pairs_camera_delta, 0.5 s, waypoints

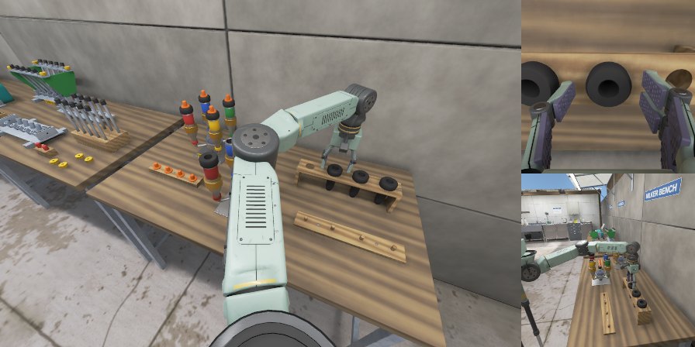R 276 -28 727, 0 74 67, -92 -26 29, 76. Base. Head 8 42. Camera 592, 0 -74 -67

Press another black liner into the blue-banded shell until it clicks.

position x=+0 y=+9 z=+8 | base forward=+0 left=+0 turn_left=+0.0
